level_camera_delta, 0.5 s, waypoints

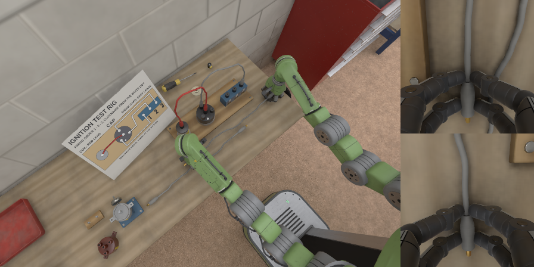R 331 1085 557, 0 100 0, -64 0 77, 3, tips 18 -10 147, 18 9 146, -18 13 146, -18 -13 146. L -65 1085 236, 0 100 1, 64 1 -77, 3, tips 19 10 146, 18 -10 146, -18 -12 146, -18 14 146. Base. Camera 1099, -2 95 32, 100 2 0

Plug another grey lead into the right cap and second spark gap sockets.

R509475489501507508497t500532481i500460471m500459473r500541473 L509475489506496499497t500470481i500540471m500540472r500460475 B500500500
